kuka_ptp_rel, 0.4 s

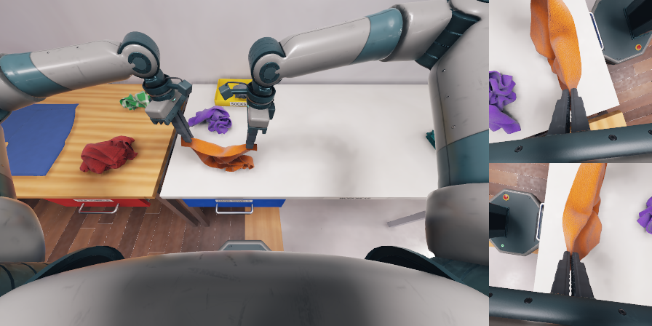R joints 103 23 -100 120 97 -73 4, 476 -17 1000, -1 11 -99, 100 2 0, 4. L joints 91 48 -87 122 95 -87 -29, 504 196 999, -3 -11 -99, -98 22 0, 4. Torso joints 718. Base. Head 0 57. Camera 126 1 1429, 54 0 -84, 0 -100 0

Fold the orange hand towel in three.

R: PTP_REL {A1 4.88, A2 5.35, A3 3.63, A4 -3.03, A5 7.75, A6 -5.29, A7 -7.66}
R: GRIP(0.0)
L: PTP_REL {A1 7.04, A2 -3.44, A3 1.73, A4 -2.37, A5 6.63, A6 -2.84, A7 9.19}
L: GRIP(0.0)
SET_torso({t1 -2.0})
